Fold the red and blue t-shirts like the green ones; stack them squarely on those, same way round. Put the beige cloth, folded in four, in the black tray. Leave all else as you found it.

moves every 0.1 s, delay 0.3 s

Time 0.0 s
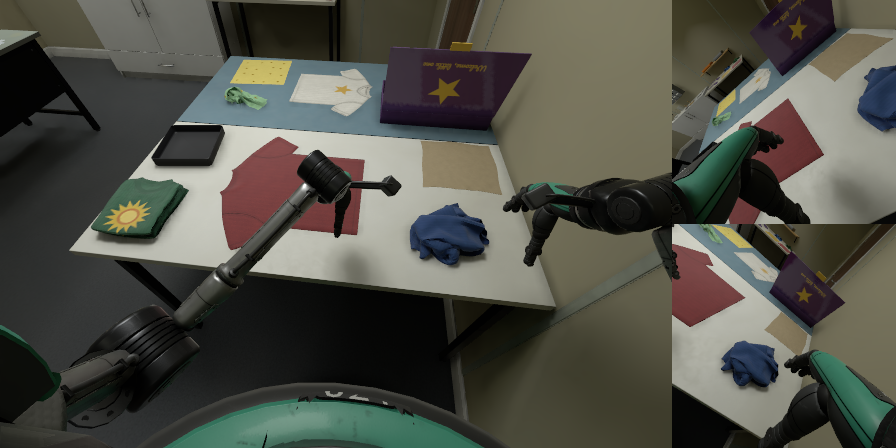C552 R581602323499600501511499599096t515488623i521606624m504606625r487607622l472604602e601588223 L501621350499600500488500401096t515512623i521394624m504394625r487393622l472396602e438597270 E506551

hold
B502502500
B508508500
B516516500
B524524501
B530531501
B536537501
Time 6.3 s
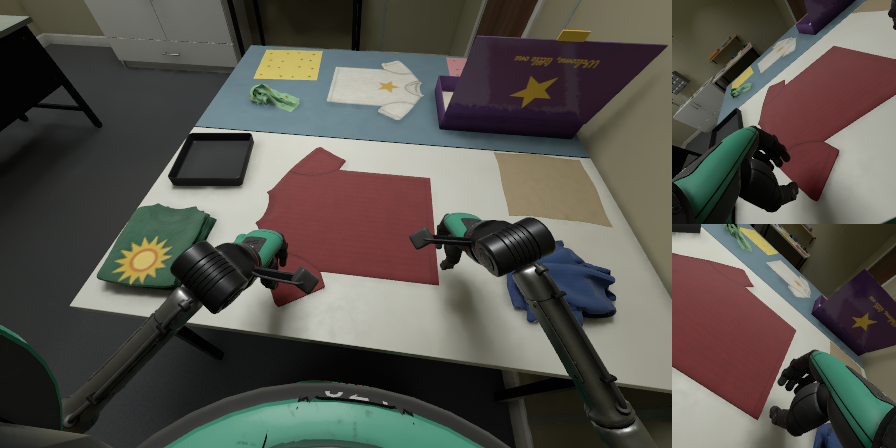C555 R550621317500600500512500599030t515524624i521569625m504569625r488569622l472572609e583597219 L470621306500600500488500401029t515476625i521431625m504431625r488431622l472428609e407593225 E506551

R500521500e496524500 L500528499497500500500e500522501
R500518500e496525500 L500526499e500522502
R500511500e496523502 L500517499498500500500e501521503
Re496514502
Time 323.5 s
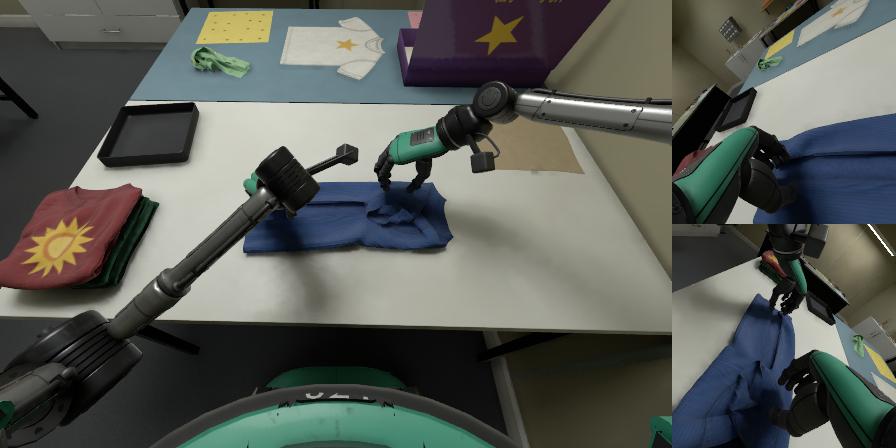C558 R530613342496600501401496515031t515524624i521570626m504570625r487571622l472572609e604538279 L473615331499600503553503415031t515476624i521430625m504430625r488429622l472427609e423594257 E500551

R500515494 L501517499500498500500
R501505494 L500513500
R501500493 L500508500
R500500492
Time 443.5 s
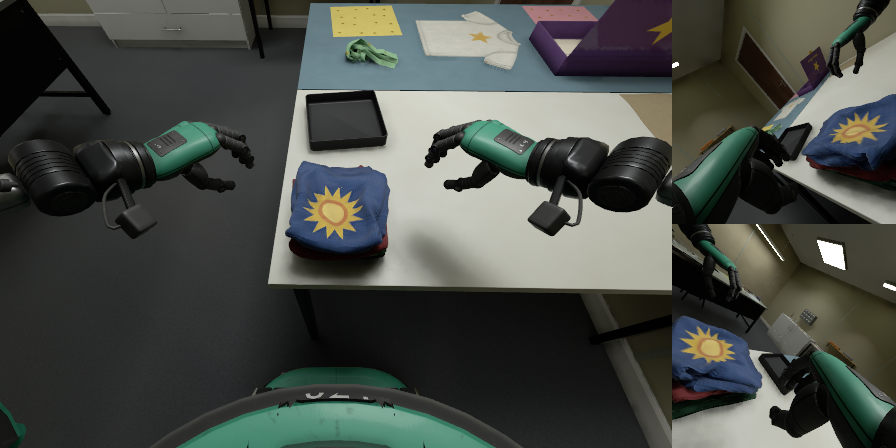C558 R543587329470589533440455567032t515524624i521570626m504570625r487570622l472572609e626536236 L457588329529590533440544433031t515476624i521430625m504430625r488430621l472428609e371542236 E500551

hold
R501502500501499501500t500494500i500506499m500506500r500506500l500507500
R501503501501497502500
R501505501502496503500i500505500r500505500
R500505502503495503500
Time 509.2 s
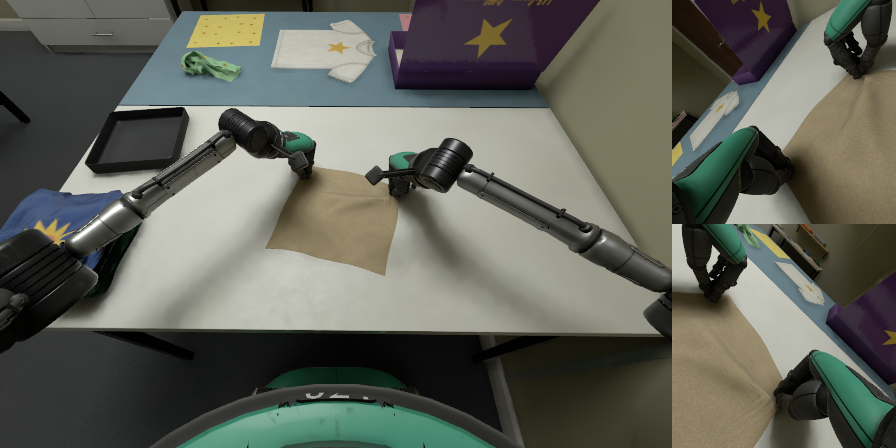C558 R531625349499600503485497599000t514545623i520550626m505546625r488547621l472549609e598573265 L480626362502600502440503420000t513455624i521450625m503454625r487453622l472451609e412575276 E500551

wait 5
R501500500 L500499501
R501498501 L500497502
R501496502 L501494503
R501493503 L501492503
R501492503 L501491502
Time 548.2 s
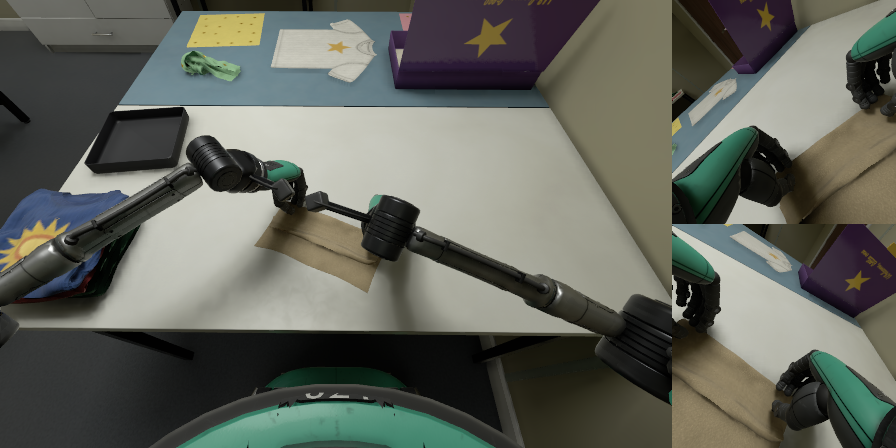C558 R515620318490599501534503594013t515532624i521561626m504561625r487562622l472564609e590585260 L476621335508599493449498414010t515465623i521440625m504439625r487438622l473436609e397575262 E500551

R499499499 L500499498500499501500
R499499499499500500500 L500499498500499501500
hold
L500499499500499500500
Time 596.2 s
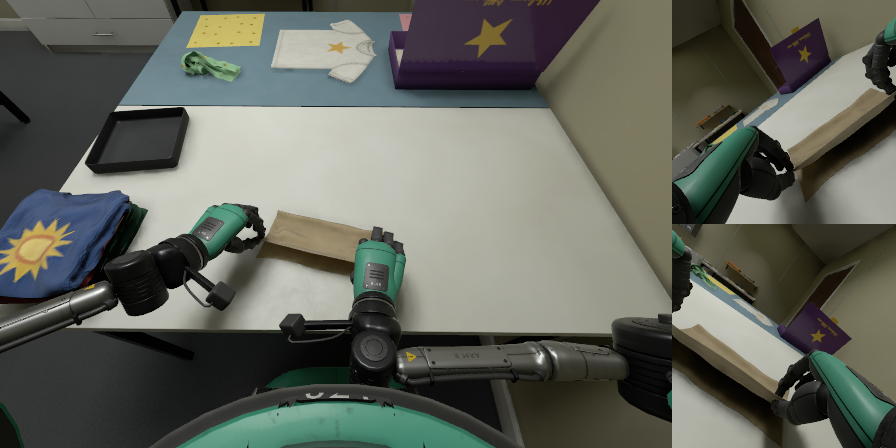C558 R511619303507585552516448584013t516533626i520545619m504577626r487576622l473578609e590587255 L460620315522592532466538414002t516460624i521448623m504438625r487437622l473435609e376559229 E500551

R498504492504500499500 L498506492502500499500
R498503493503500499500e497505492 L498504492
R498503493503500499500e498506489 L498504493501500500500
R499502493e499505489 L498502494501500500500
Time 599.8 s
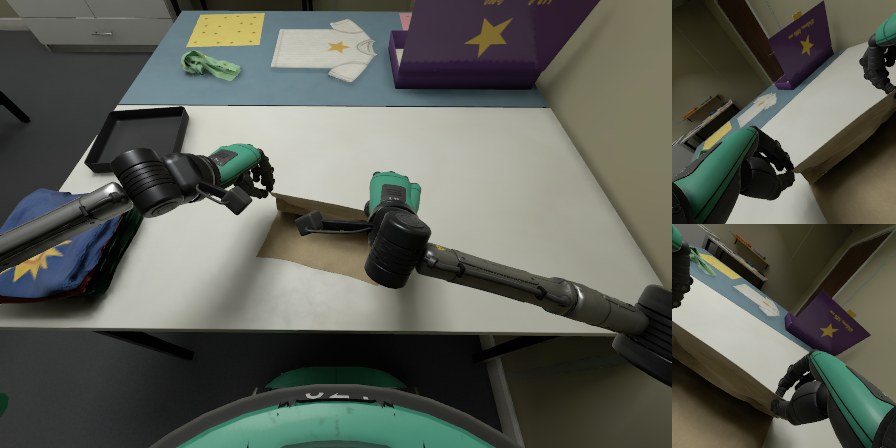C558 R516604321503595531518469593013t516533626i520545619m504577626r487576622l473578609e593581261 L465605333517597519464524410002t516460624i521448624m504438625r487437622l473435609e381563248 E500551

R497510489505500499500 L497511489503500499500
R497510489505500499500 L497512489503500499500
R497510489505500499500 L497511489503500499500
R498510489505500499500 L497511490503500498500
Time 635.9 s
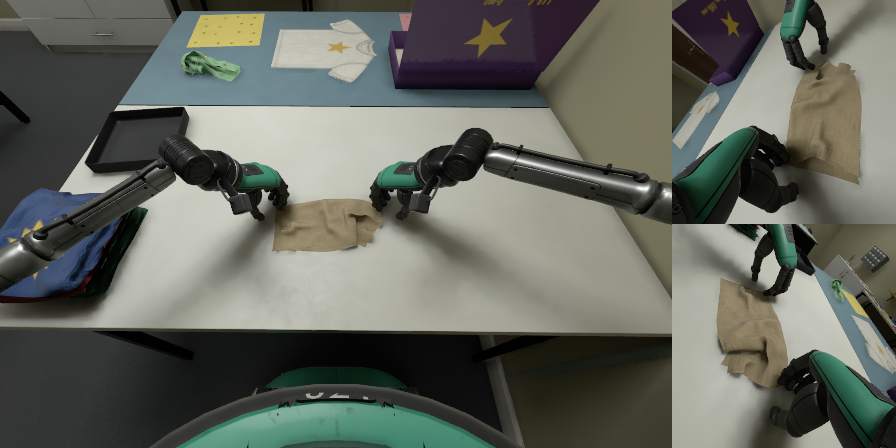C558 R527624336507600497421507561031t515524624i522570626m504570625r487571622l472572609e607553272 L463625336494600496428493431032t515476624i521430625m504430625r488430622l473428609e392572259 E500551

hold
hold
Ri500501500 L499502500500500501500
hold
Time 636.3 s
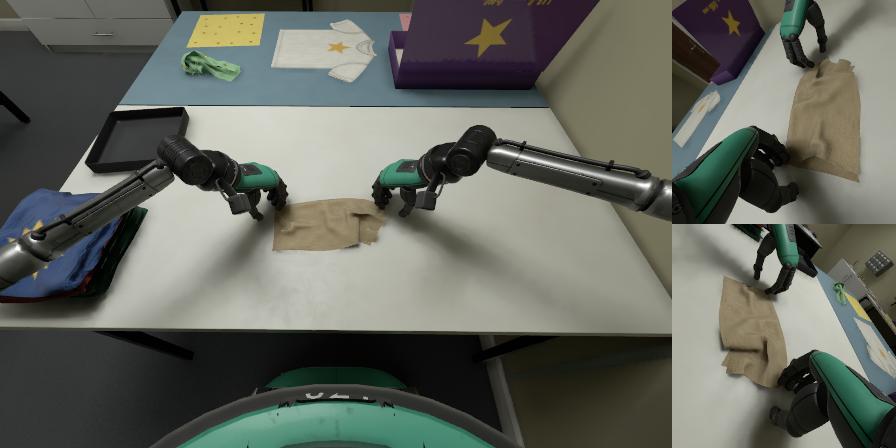C558 R529624338507600497419507558031t515524624i521570626m504570625r487571622l472572609e607553272 L462625336494600496429493430032t515476624i521430625m504430625r488430622l473428609e392571259 E500551

hold
R502499500 L499499500
R502495500 L499495500
R502491500 L499491500
R501488500i500499500 L499489500i500501500
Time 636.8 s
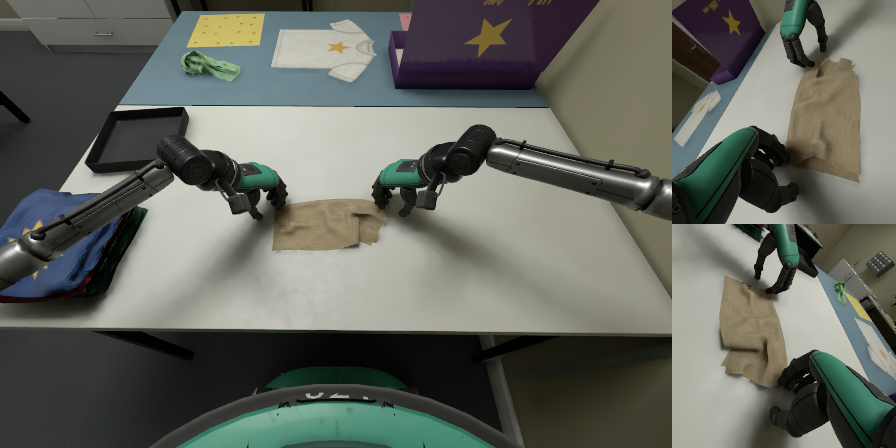C558 R529624338507600497419508558031t515524624i521570625m504570625r487571622l472572609e607553272 L462625336494600496429493430032t515476624i521430625m504430625r488430622l473428609e392571259 E500551

R500488500 L499489499
R500489499 L499490499
R499490496 L500491496500501500500
R499491493500501500500 L500492492500502500500
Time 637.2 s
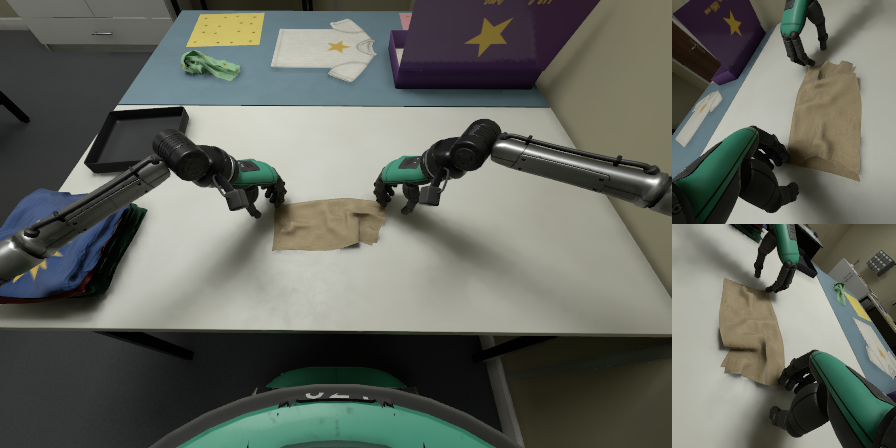C558 R530621337508600497419508558031t515524624i521571626m504570625r487571622l472572609e607552271 L461623336493600496429492430032t515476624i521430626m504430625r488430622l473428609e391570259 E500551

R498491488500502500500 L501493486500503500500
R497492484 L500494483500503500500
R496493481500501500500 L501495481500503500500
R496496482500501500500 L501496481500503500500
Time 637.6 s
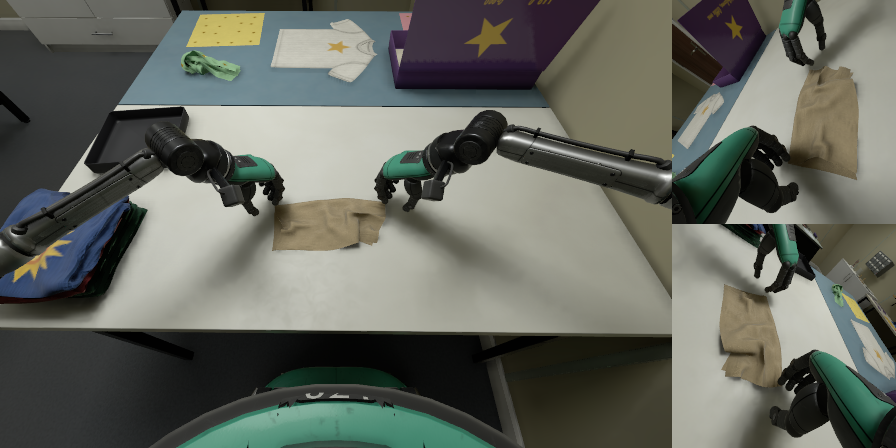C558 R529617335508600497419508559031t515524624i521570626m504570625r487571622l472572609e609550270 L461619334493600496428492432031t515476624i521430625m504430625r488430622l473428609e389568258 E500551

R495498483500502500500 L502498483499503500500
R495500485e503497497 L502500485499503500500
R494502486500501500500 L503502486500504500500
R494502488500501501500 L504503486500504500500
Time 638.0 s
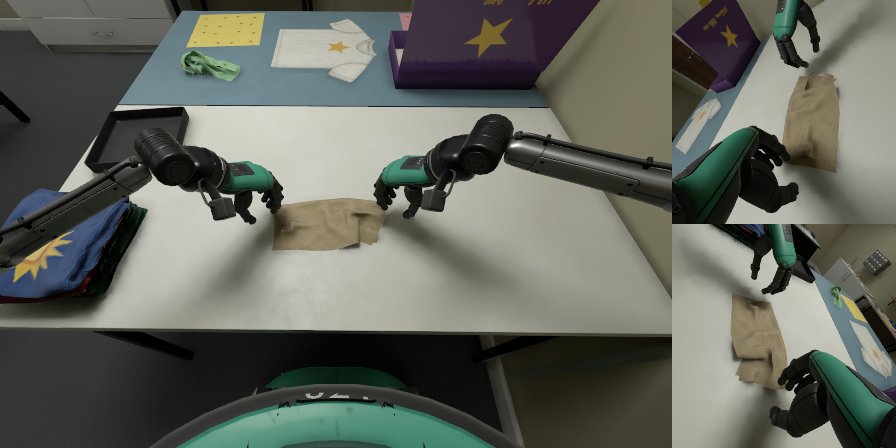C558 R528615329508600497421508560031t515524624i521570626m504570625r487571622l472572609e611549267 L462617326493600497425493435031t515476624i521430625m504430625r488430622l473428609e386566254 E500551

R494505488 L505504487500503500500
R494505489500501500500 L506504489500502500500
R494506490 L506505490500502500500
R493506491500501500500 L506505491500503500500
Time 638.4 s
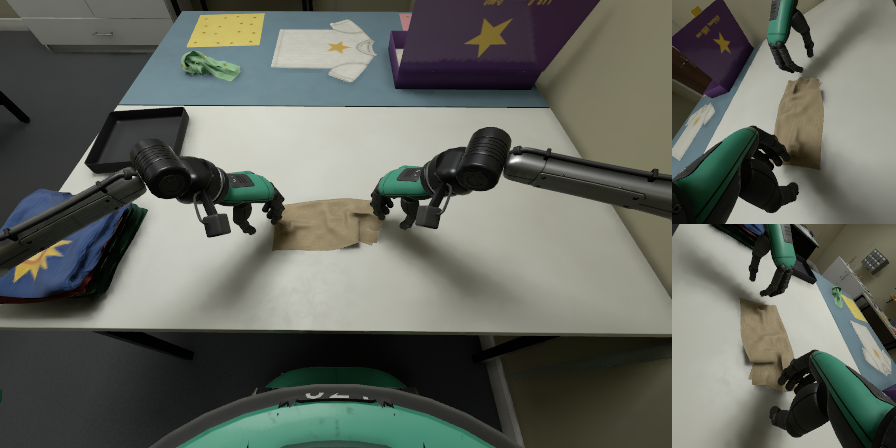C558 R525615323507600497422508562031t515524624i521570626m504570625r487571622l472572609e612549266 L463618321493600497422492439031t515476624i521430625m504430625r488430622l473428609e384566252 E500551

R494506492 L505505492
R495505494500501500500 L504505493500502500500
R497503496
L501501498
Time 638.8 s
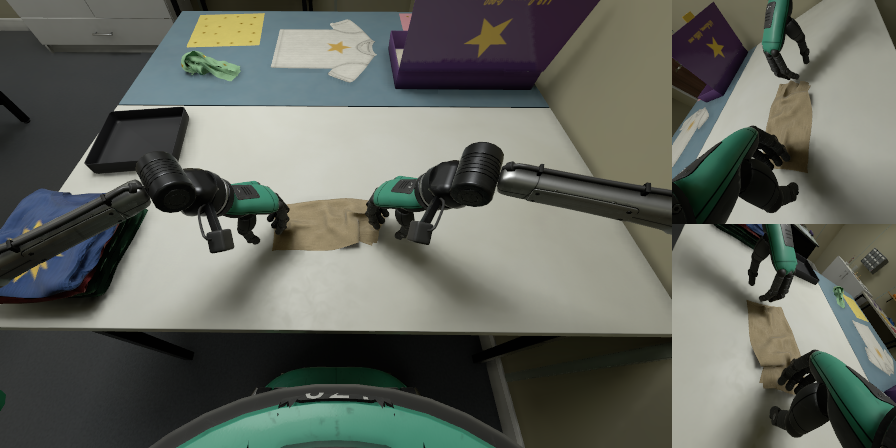C558 R523618319507600497422508563031t515524624i521570626m504570625r487571622l472572609e612551266 L465620317493600497419492441031t515476624i521430625m504430625r488430622l473428609e384566251 E500551

hold
hold
R500501500 L500501500
R500503500 L501503500
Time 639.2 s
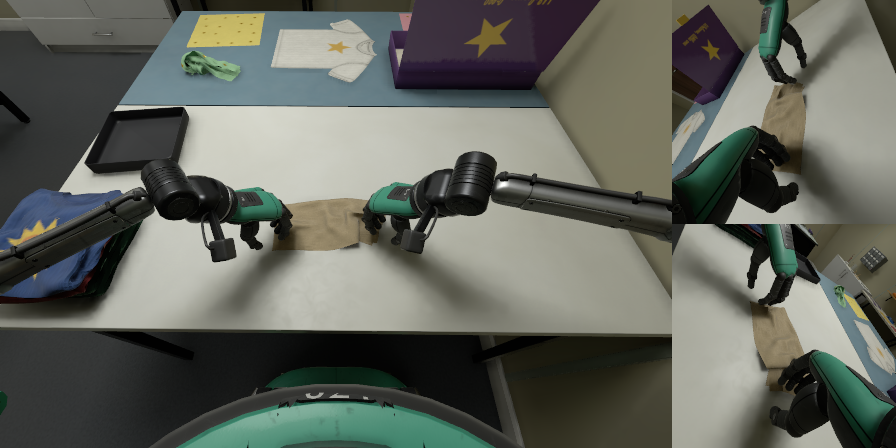C558 R522619318507600497423508563031t515524624i521570626m504570625r487571622l472572609e611552266 L466621315493600497419492442031t515476624i521430625m504430625r488430622l473428609e384567251 E500551

R499505500 L501505500
R499506500 L501505500
R498507500 L501506500
R499507500 L501506500
R499507500 L501506500
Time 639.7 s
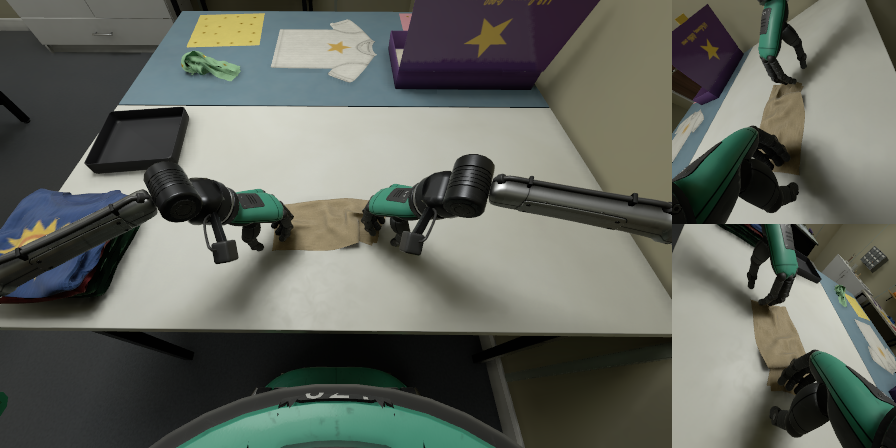C558 R522620318507600497423508563031t515524624i521570626m504570625r487571622l472572609e611552266 L466622315493600497419492442031t515476624i521430625m504430625r488430622l473428609e385567251 E500551

R499506500 L500506500
R498506499 L500505500
R499504499 L500504500
hold
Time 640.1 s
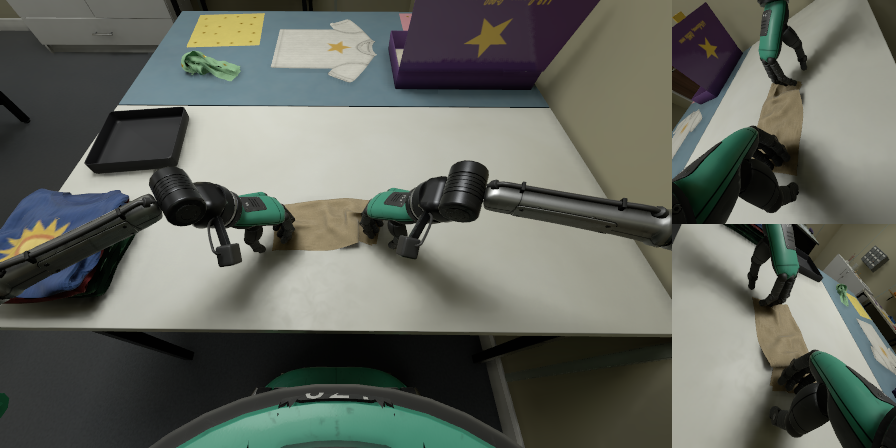C558 R521623318507600497423508563031t515524624i521570626m504570625r487571622l472572609e610554266 L467625315493600497419492442031t515476624i521430625m504430625r488430622l473428609e385568250 E500551

Li500499500
R502502500 L500502499
R503502499 Li500498500
R505502499499499499500i500501500
R506502499i500501500
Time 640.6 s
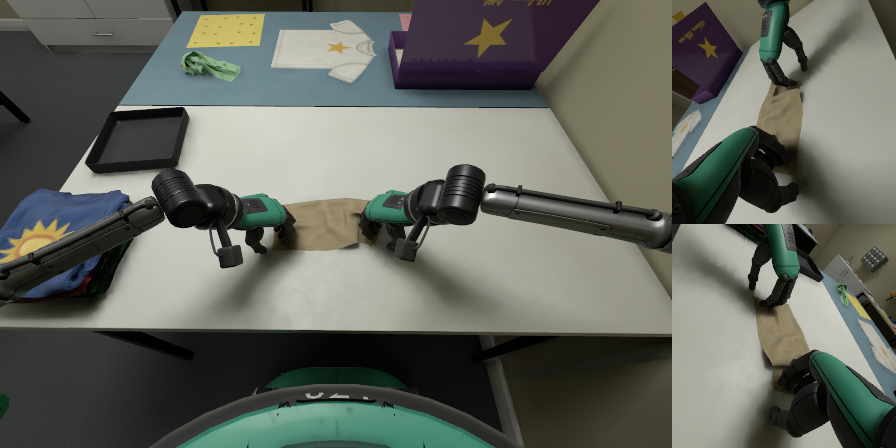C558 R521624318507600497423507563031t515524624i521569625m504570625r487571622l472572609e610554267 L467626316493600497419493442031t515476624i521431625m504430625r488430622l473428609e386569251 E500551

R507502499499498499500 L500502500
R508502499500498500500 Li501498501
R509502499
R509502498500499500500
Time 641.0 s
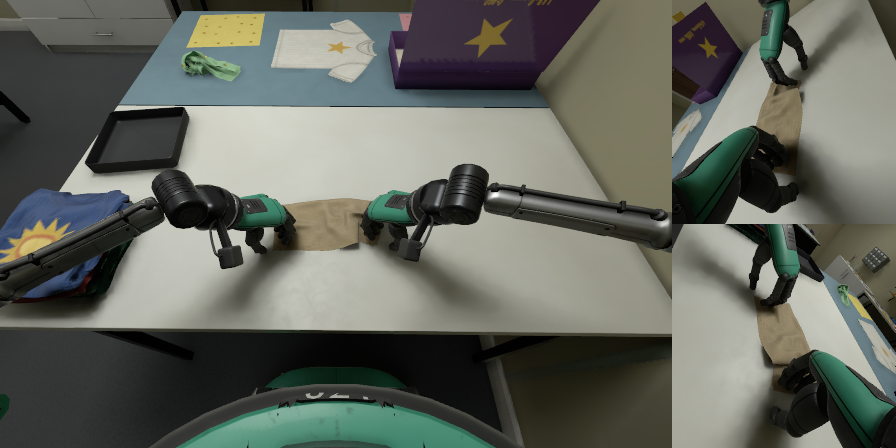C558 R522624318507600497422508562031t515524624i521570625m504570625r487571622l472572609e611554266 L467626316493600497419493442031t515476624i521431625m504430625r488430622l473428609e386569250 E500551

R509502498499498499500 Li500497501
R509502499499498499500
R509502499
R509502499500498499500i500500501 Li500496501
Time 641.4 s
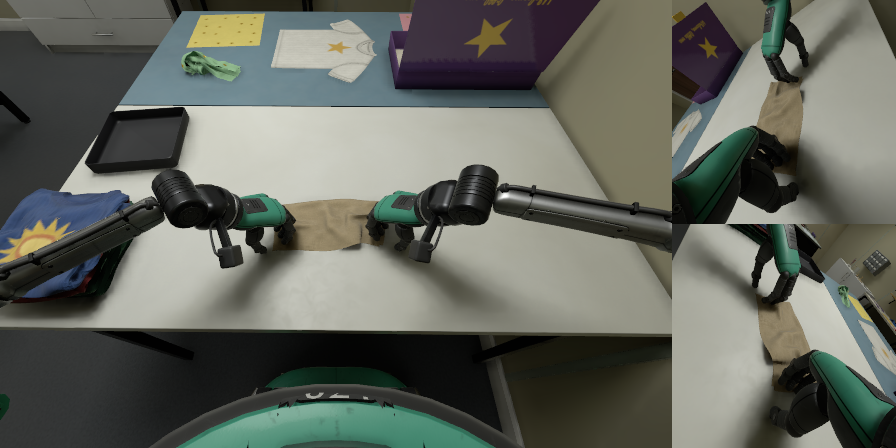C558 R525624317507600497421507561031t515524624i521570625m504570625r487571622l472572609e612553264 L467626316493600498419493442031t515476624i521431625m504430625r488430622l473428609e386569250 E500551

R509502498
R508502499499498499500
R508503499
R507503499499499500500
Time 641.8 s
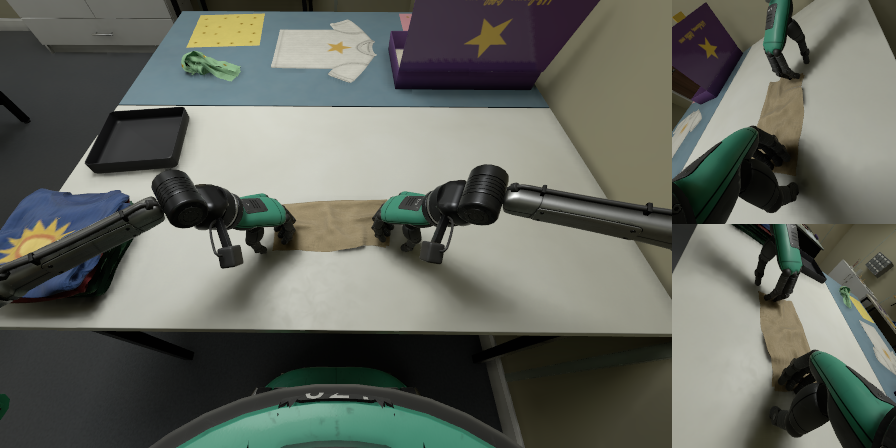C558 R528624317507600497419507559031t515524624i521570625m504570625r487571622l472572609e614551262 L467625316493600498419493442031t515476624i521431625m504430625r488430622l473428609e386569251 E500551

R507503499 Li501496501
R506503499
Ri500499499
Li500496500
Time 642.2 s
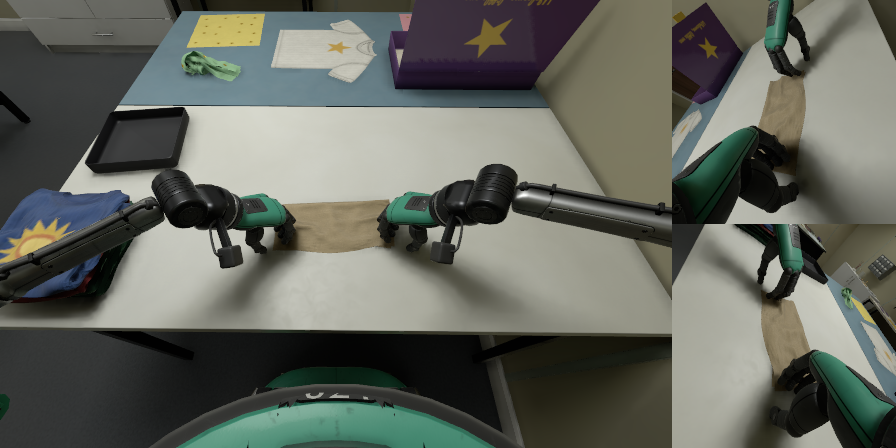C558 R530624317507600497418507557031t515524624i521570626m504570625r487571622l472572609e615550261 L467625316493600498419493442031t515476624i521431625m504430625r488430622l473428609e386569251 E500551

R502502500500499499500
hold
Li500496501
hold
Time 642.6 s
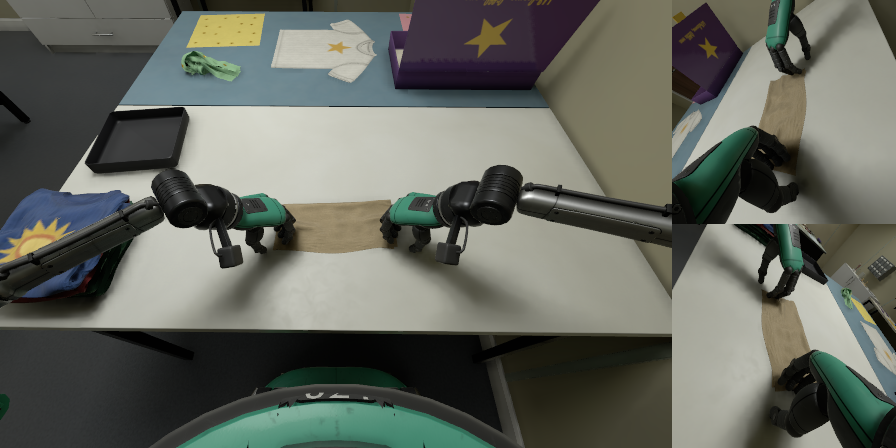C558 R531624316507600497418507557031t515524624i521570625m504570625r487571622l472572609e616550260 L467625316493600498419493442031t515476624i521431626m504430625r488430622l473428609e386569251 E500551

R501499500 L500500500
R502495500 L499496500
R502491500i500500501 L498492501
R502488500 L499489502i500499500
R500489500 L499489503i500503499
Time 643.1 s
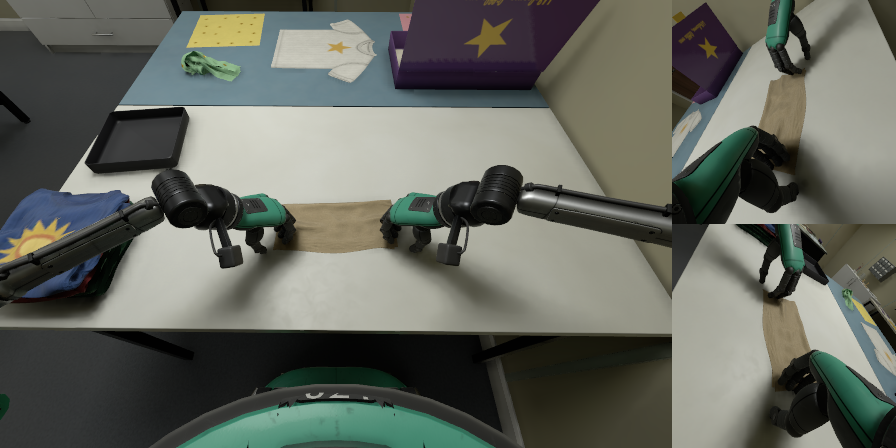C558 R532624316507600498417507556031t515524624i521570625m504570625r487571622l472572609e616550260 L467625316493600497419493442032t515476624i521429626m504430625r488430622l473428609e386569250 E500551

R500491500500498500500 L499491504499502499500
R499494500500496500500 L500492505499503499500
R498494500501495500500 L500493507499505499500i500501500e500496507
R497494499501494501500 L501494508499505498500
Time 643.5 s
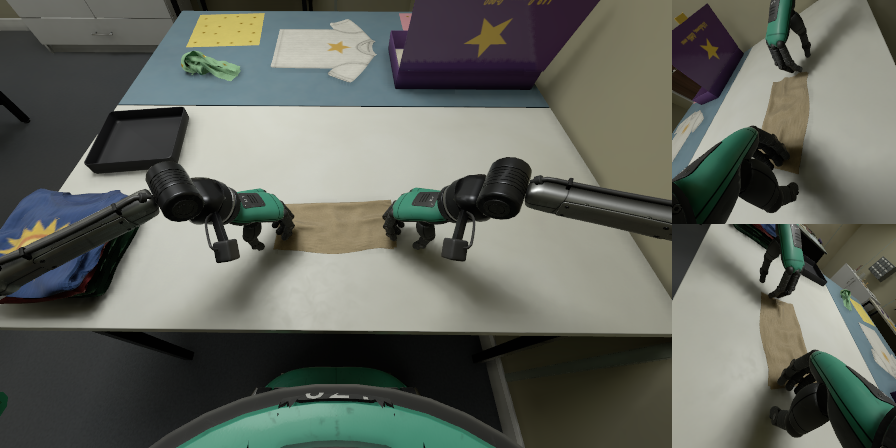C558 R532620316507600498417507556031t515524624i521570626m504570625r487571622l472572609e617548259 L467622316493600497419492442033t515476624i521427626m504430625r488430622l473428609e385568251 E500551

R496494498501494501500 L502494511499506498500
R495495498502493501500 L503493512499506498500
R494495499502493501500e499496504 L504493514499507498500
R492496499501493501500 L504494516499507498500
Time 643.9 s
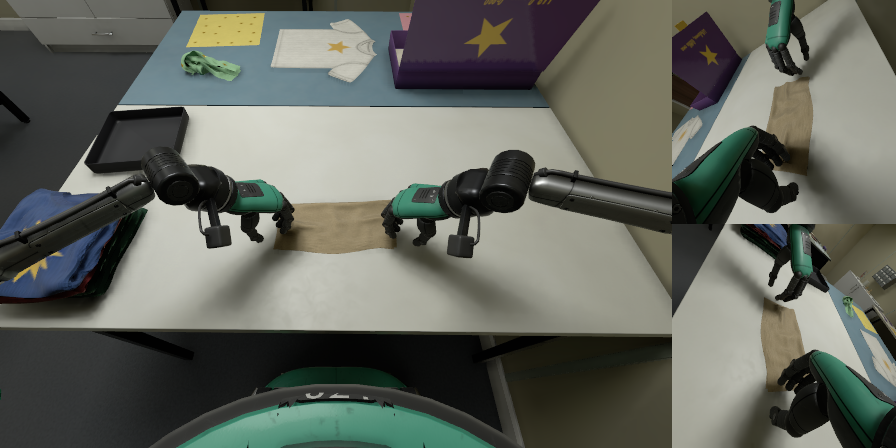C558 R531618316507600499414507551031t515524624i521570626m504570625r487571622l472572609e617547259 L467619319494600496415493447032t515476624i521430625m504430625r488430622l473428609e385566253 E500551

R491496498501493500500 L505495517499507498500
R490497497501492501500 L505496517499507498500
R490497498502492501500 L506496516499507497500
R489498498502493501500 L507497516499507497500
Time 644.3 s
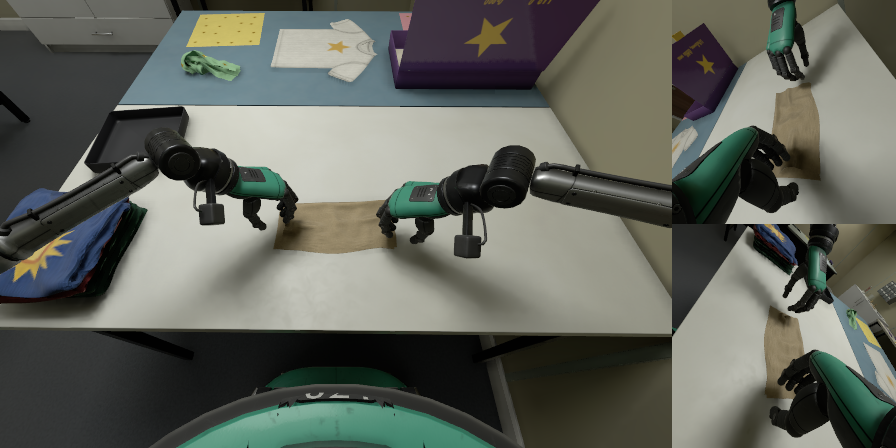C558 R529616316506600502409504542031t515524624i521570626m504570625r487571622l472572609e617546260 L468616324497600495411495455032t515476624i521430625m504430625r488430622l473428609e388567258 E500551

R489498498502492501500 L508498515499507498500
R489499498501492501500 L509500514499507498500
R489499499501492501500 L511500513499507499500
R487500499501492501500 L514500513499507499500
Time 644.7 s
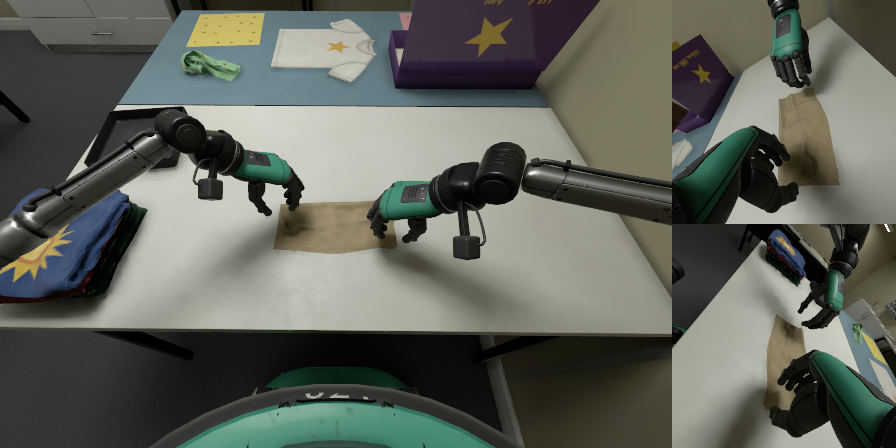C558 R525615315505600505405503532031t515524624i521570626m504570625r487571622l472572609e615547263 L471615331500600493407498465032t515476624i521430625m504430625r488430622l473428609e393569264 E500551

R485500498501492501500 L516501513500508499500
R485501498501492500500 L518501513500508499500
R485501499501493500500 L519501512499507499500
R484501499501493500500 L519501510499507499500
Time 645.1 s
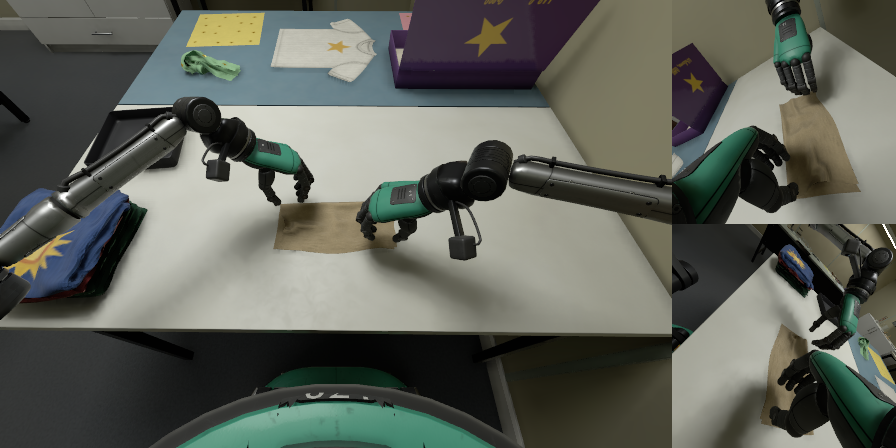C558 R520614314503600507402501521031t515524624i521570626m504570625r487571622l472572609e613548265 L475615336501600491403499474032t515476624i521430625m504430625r488430622l473428609e400570271 E500551

R484501499501493501500 L519502507499507499500
R484501499501492501500 L518502505500506500500
R485501499501493501500 L516501502501505500500
R486501500501494500500 L514502500501504500500
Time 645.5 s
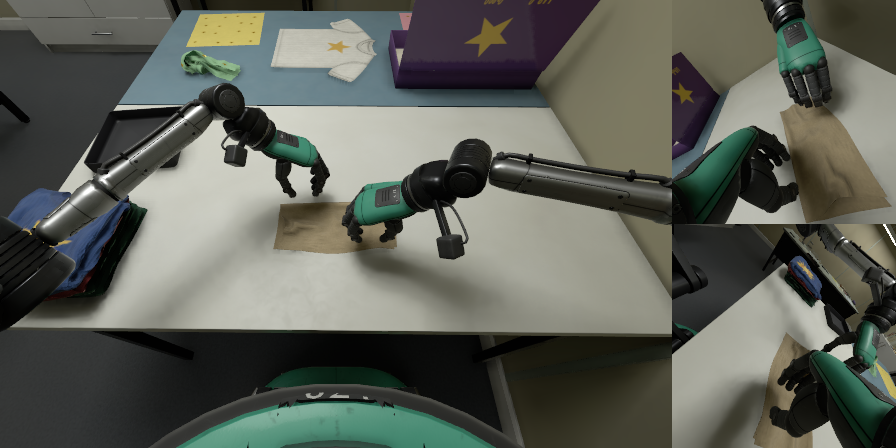C558 R513615314502600509400501510031t515524624i521570626m504570625r487571622l472572609e608550271 L484616341502599490401500486032t515476624i521430625m504430625r488430622l473428609e411571279 E500551

R487502501500496500500 L513503498501503499500
R487504502 L513505497501502500500
R488505503499499500500 L512506496501501500500
R489506504498498500500 L511506495501501500500
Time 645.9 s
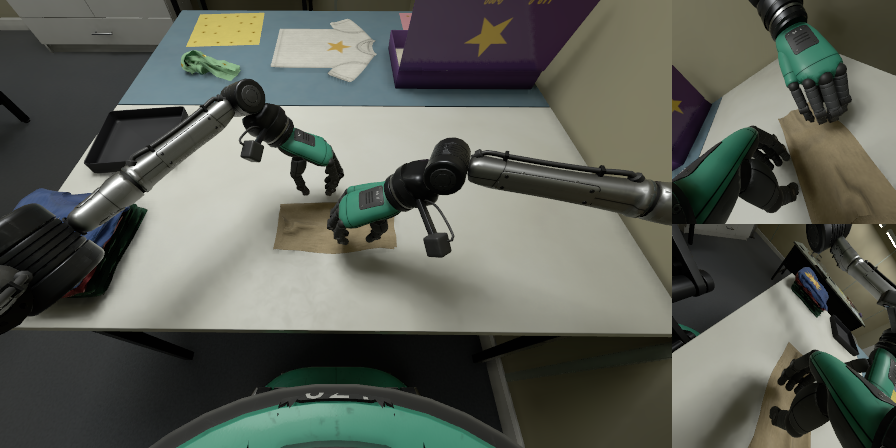C558 R507615314500600510400500501031t515524624i521570626m504570625r487571622l472572609e605552274 L489616342501600490400500493032t515476624i521430625m504430625r488430622l473428609e416571281 E500551

R490506505e489502509 L510506494501501500500
R490506505499499500500e490501508 L509506494501501500500
R491505504499499500500 L509505494501501500500
R493504503 L506504495501501500500
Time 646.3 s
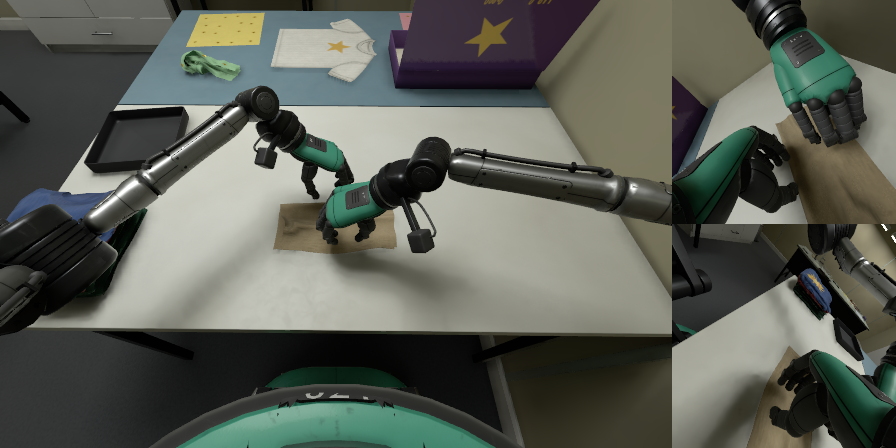C558 R502617315500600508400500498031t515524624i521570626m504570625r487571622l472572609e601554277 L494619341501600491400501495032t515476624i521430625m504430625r488430622l473428609e418572281 E500551

L503502497
hold
hold
R499501500t500495500i500505499m500506500r500505500l500506500 L501501499t500506500i500494500m500494500r500494500l500494500
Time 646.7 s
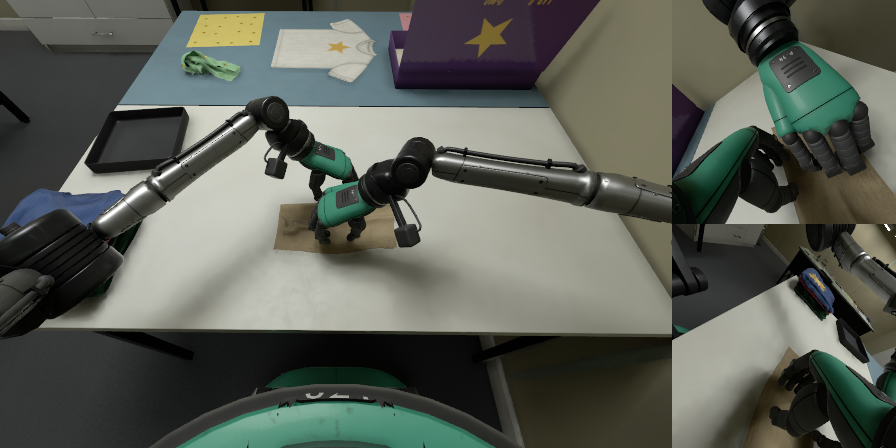C558 R499620317500600507400500497031t515524624i521570626m504570625r487571622l472572609e597555280 L498621339501600493400500496032t515476624i521430625m504430625r488430622l473428609e420573281 E500551

R498503501t500492500i500508499m500509500r500508500l500509500 L502502499t500508500i500492500m500492500r500491500l500492500
R498503501 L502503498r500493500
R498503500 L502503499t500504500
R498503500t500498500m500501500 L502503498
R498504500 L503503498
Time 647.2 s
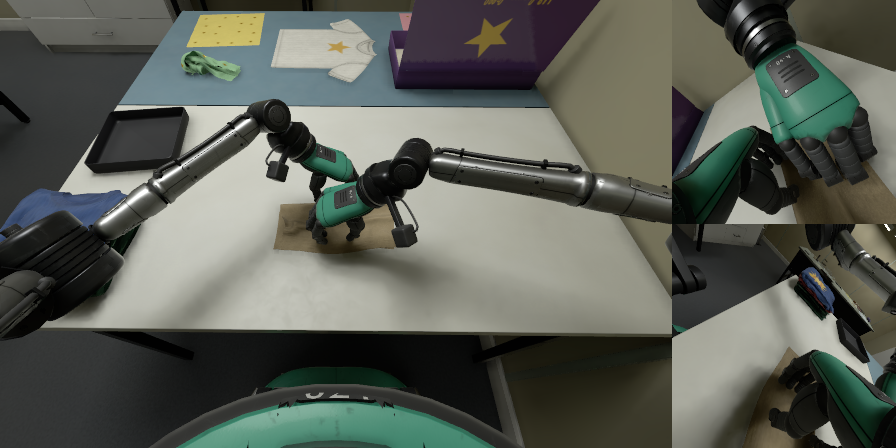C558 R498621317500600507400500497039t515520624i521574625m504575625r487575622l472577610e596555281 L498622338501600493400501496041t515481624i521425625m504425625r488425622l473423610e420574281 E500551

R498503501 L502503499
R499503500 L501503500
R500504500 L499504500
R500505499 L499505500
